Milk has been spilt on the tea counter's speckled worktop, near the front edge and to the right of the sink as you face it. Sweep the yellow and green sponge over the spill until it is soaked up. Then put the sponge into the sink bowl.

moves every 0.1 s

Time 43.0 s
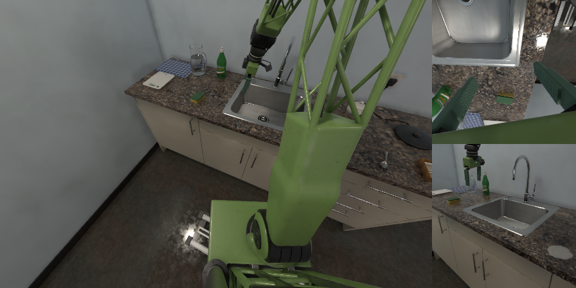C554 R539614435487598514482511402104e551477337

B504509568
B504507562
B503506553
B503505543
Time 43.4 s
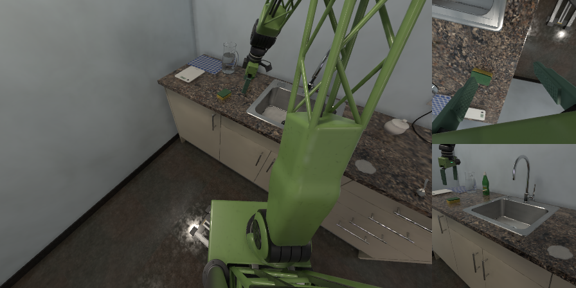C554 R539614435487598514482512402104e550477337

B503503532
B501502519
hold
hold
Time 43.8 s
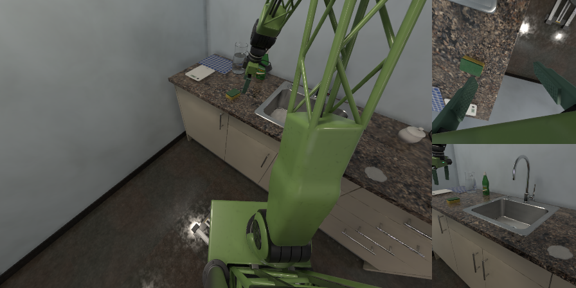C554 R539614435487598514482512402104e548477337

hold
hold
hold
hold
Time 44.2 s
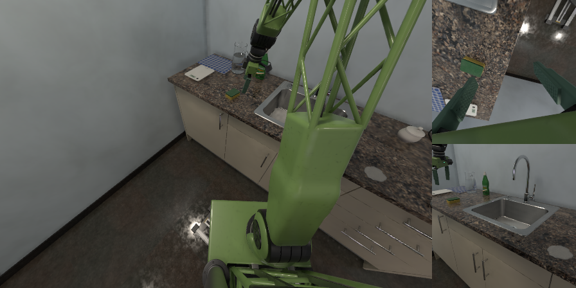C554 R539614435487598514482512402104e548477337

hold
R500505505500497497500
R499511511500493494500
R497519519499488490500
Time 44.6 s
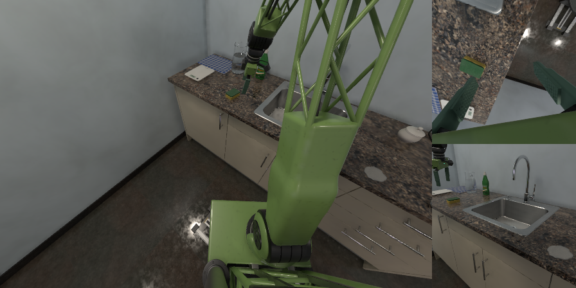C554 R539617438492599513490512401104e547479340

R497523525500483487500
R496528532500481485500
R494529535500480483500
R491528537501479483500
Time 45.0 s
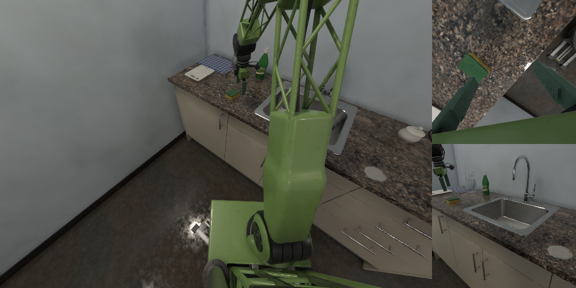C554 R537629452511599513522510403104e540488356

R489526538502479484500
R487525538502480485500
R484524538502480486500
R483521535503482487500
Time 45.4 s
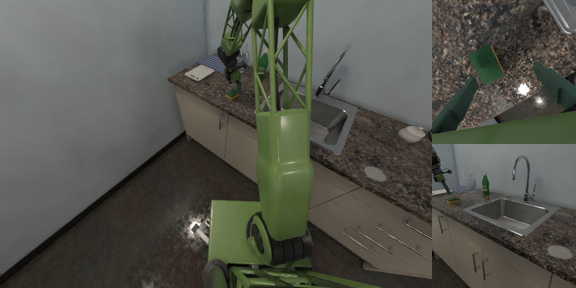C554 R531640469527594521552504415104e530500370

R484517530503484488500
R487513522502488492500
R491509515502492495500
R496503507
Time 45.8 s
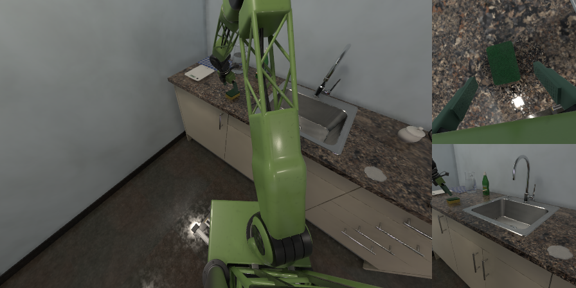C554 R526645477533590528565500424104e523508378

hold
R501500500500500500500
hold
R500501500
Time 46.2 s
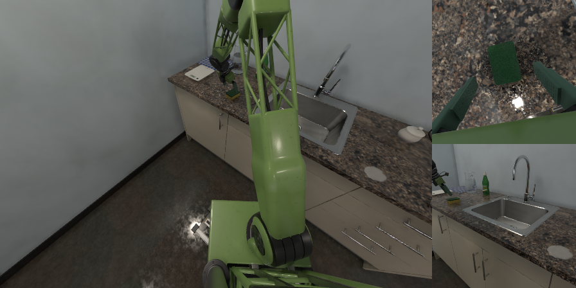C554 R525645478533590529565500424104e523508378

R502506501
R505512503500500500494
R507518506
R508521507500500500493
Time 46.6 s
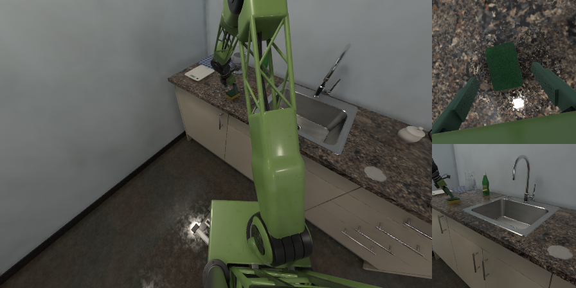C554 R528651479533590529565500424096e523511381

R508521507
R508520506500500499497
R506516505
R504512504500500500460
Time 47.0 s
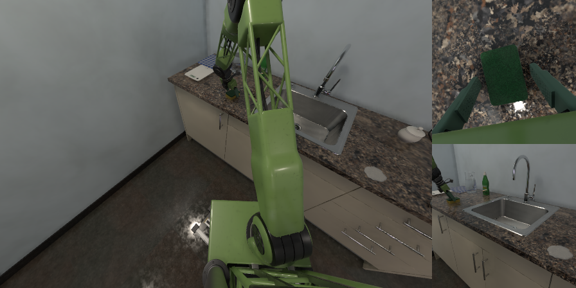C554 R531659482534590528565499424088e524517387

R503508503500500500460
R502504502500500500460
R501501501500500500471
hold
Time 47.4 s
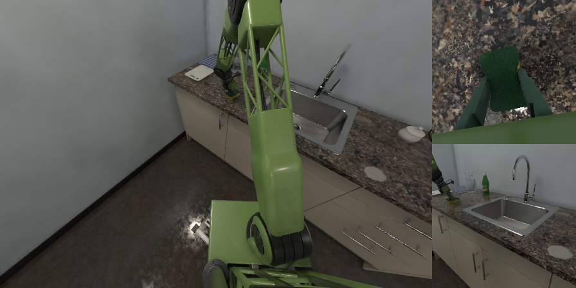C554 R532661482534590528565499424043e524518388

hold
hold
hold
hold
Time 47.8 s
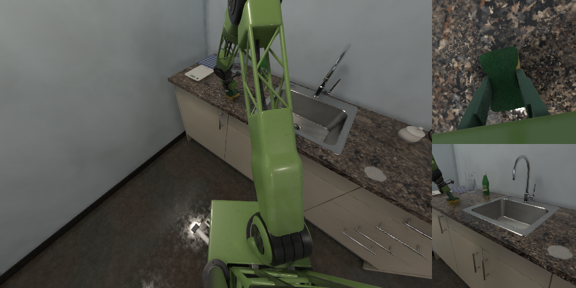C554 R532661482534590528565499424042e525518388

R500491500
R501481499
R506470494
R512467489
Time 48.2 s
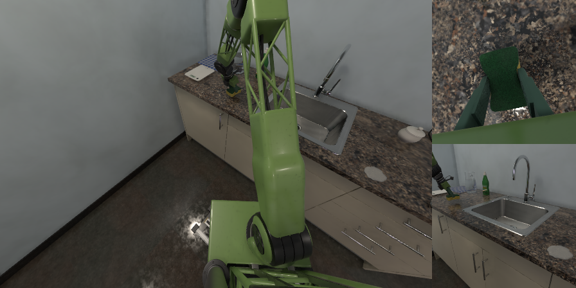C554 R533651481534590528565499424048e526514384

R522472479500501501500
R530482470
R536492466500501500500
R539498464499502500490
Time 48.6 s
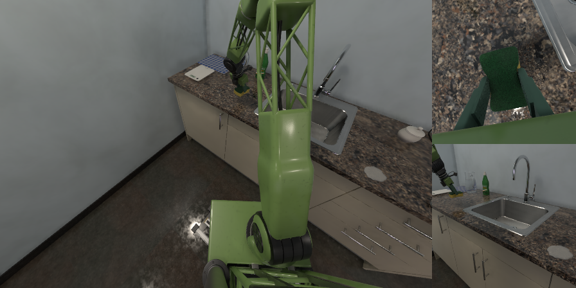C554 R545644470534590528564500423048e534503374

R539501463
R539500463499502501500
R539499463
R540500463500502500500
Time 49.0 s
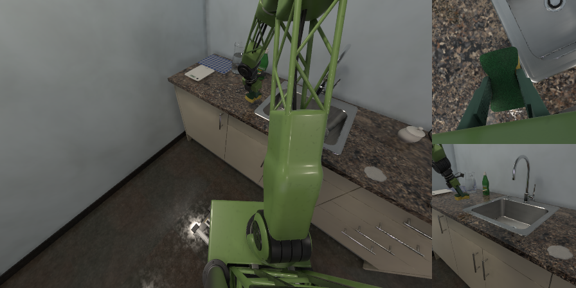C554 R564645451533590527562500422040e544496366

R539500462500502500500
R539500462
R537500465499501500500
R534500468499502501500
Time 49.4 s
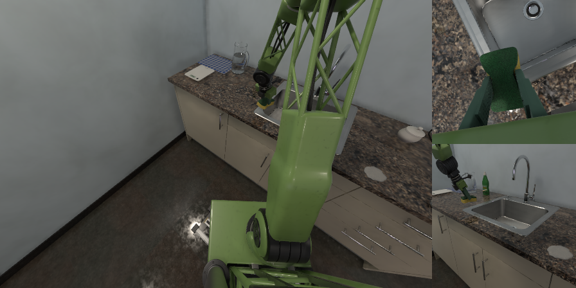C554 R579644437534590526561501421039e554490359

R526500476
R517500484
R508501492
hold
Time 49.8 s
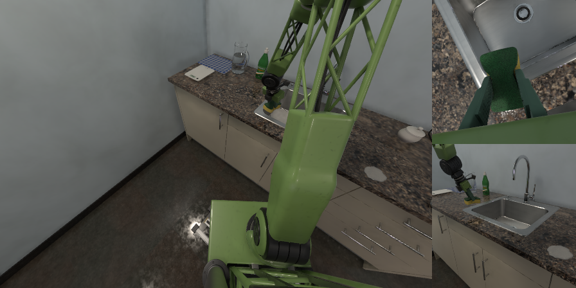C554 R587645430533591525560501420039e559488355

hold
hold
B500500499
B500500494
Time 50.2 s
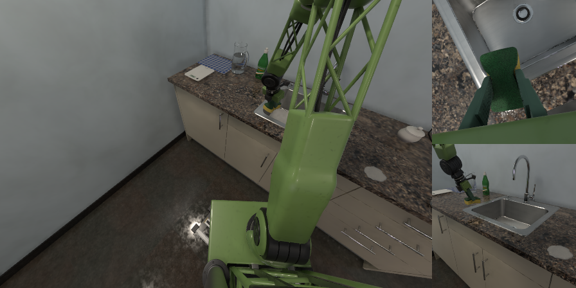C554 R587644430533591525560501420039e559488355

B501501485
B502502473
B503504462
B503505452
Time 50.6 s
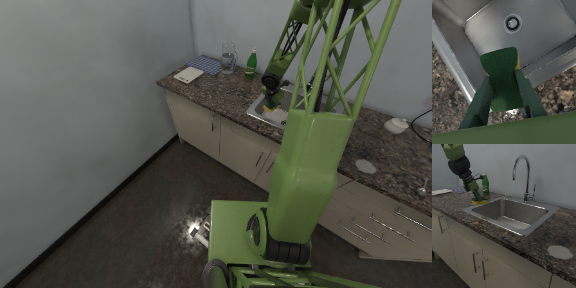C554 R587645430533591525560501420039e558488355

B503505443
B503506436
B504507430
B504507426
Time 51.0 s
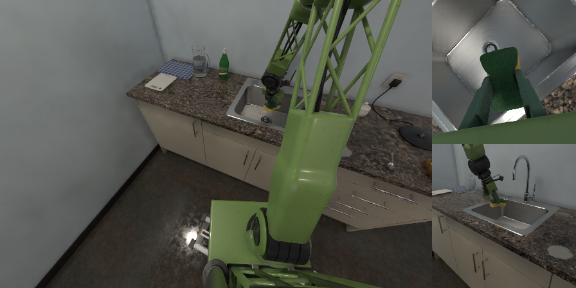C554 R587644430533591525560501420039e557488355

B503508423
B503508422
B502508423
B501508425
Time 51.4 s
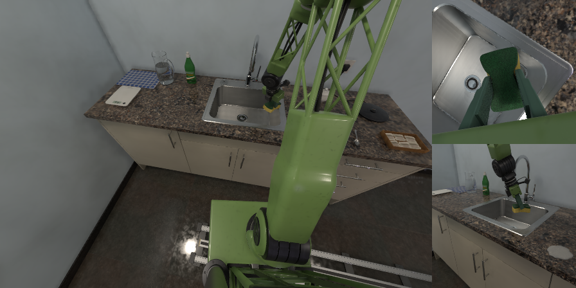C554 R587645430533591525560501420039e557488355

B502508429
B501508435
B500506442
B500505450
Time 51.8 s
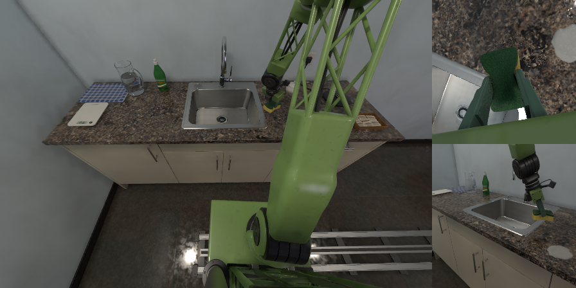C554 R587644430533591525560501420039e558488355

B500504459
B500503470
B499502481
B500501491
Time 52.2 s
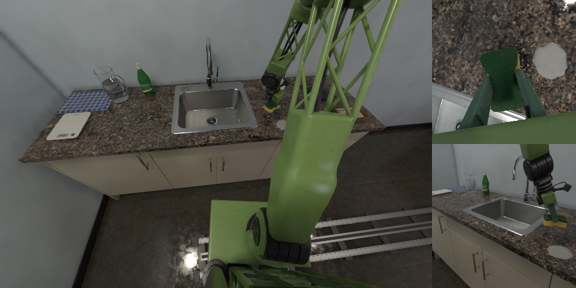C554 R587645430533591525560501420039e559488355

hold
hold
hold
hold
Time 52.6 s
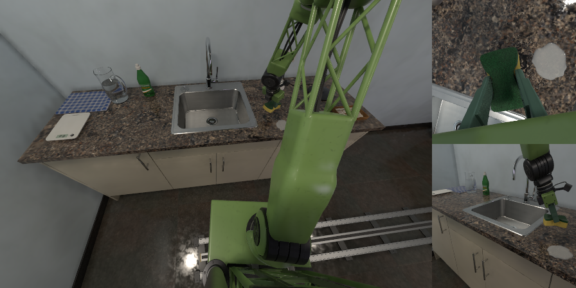C554 R587644430533591525560501420039e559488355

hold
hold
hold
R503507496
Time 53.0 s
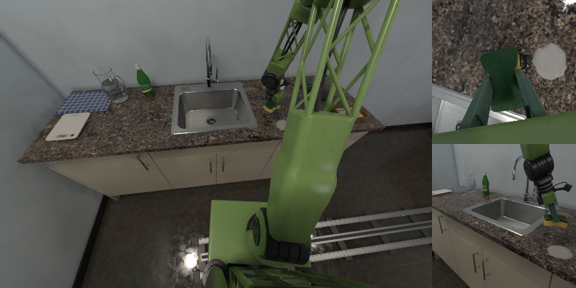C554 R587645430533591525560500420039e559488355

R506515490
R508522486
R510526482
R512528480
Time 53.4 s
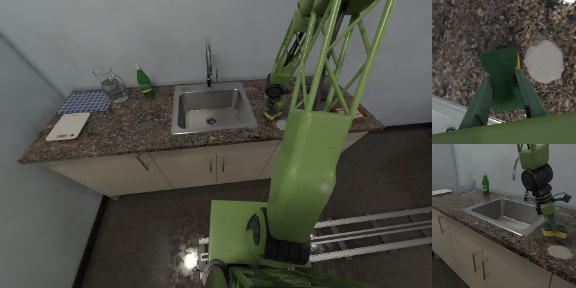C554 R591655423533591525560501420039e563491359

R513527479
R514518477
R515509475
R516503473
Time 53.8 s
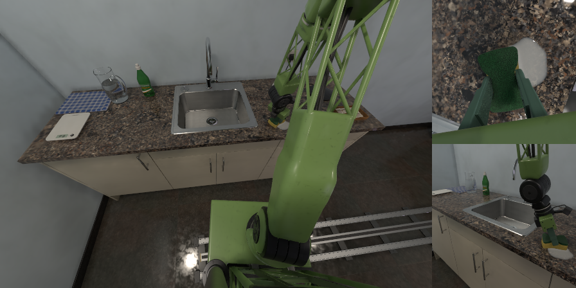C554 R597661413533591526560501420039e569494362

R517502473
R518501474
R520501477499501499500
R524501483
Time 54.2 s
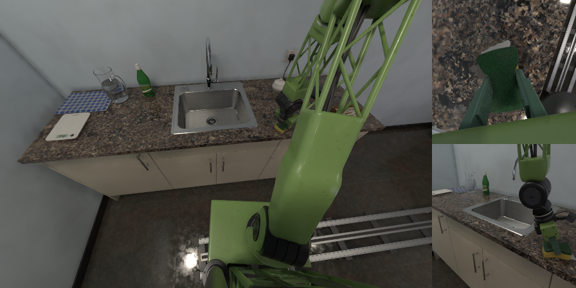C554 R605662402534591525559500419039e575492359

R525501491
R518501505500500500500
R508501519
R497500527
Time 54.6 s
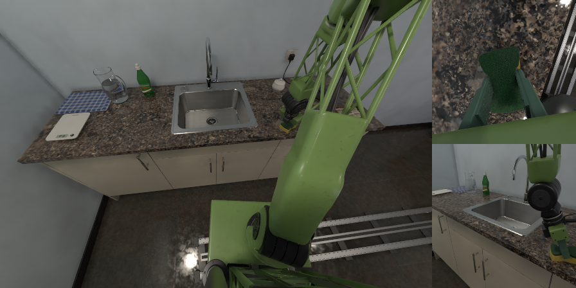C554 R611662406534591525559500419039e580493358

R489500528
R482500527
R479501526
R478500525
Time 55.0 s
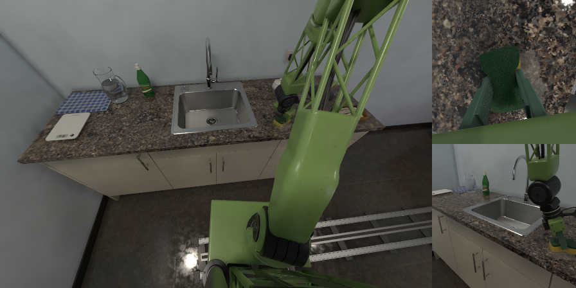C554 R604662416534591525559500419039e574495363

R478497524
R477487522
R476477520
R476469516
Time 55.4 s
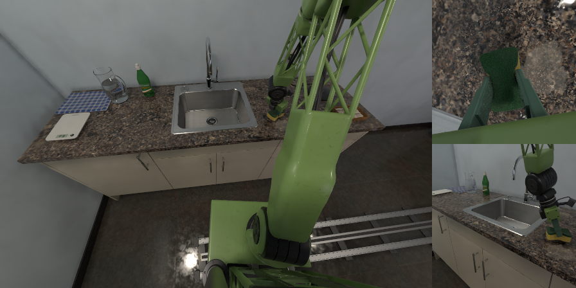C554 R594655425534591525559500419039e566493362

R478468515
R483474511
R488482508
R494491504
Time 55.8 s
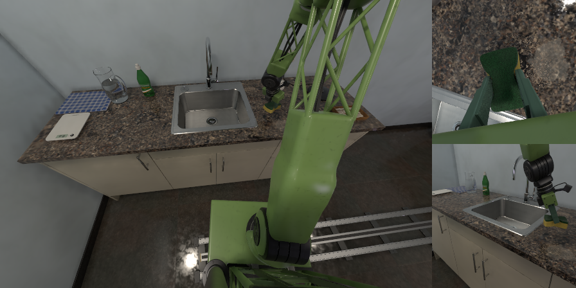C554 R587645429534591525559500419039e560488355

hold
hold
hold
R491500502500498500500
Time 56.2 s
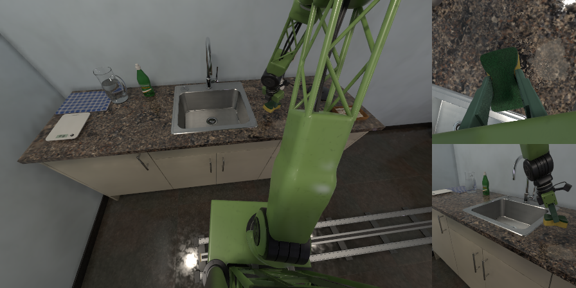C554 R587644430534591525559500420039e559488355

R480500506500496500500
R467500509500494500500
R457500512500492500500
R450500513500490500500
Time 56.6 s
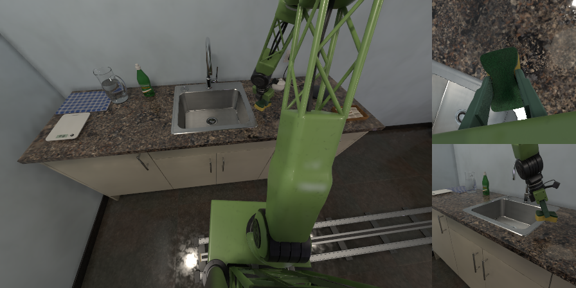C554 R571644434531591528567500426039e552488356

R447500514500489500500
R447500514500489500500
R447500514500489500500
R447501514500490501500
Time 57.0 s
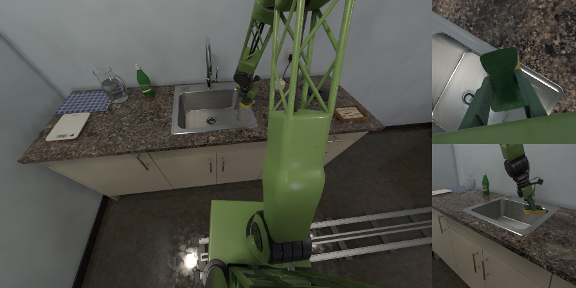C554 R548644440526591533579500438039e539489357

R447503514500490501500
R449510515500489500500
R452518515500490500500
R461531514500492501500
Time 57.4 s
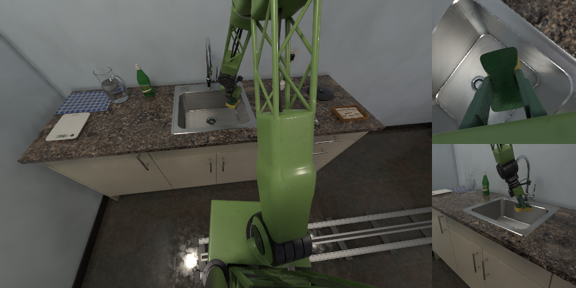C554 R528649446522591536586499449039e527494362

R471541513500494501500
R484548511500496500500
R493551509
R500553507
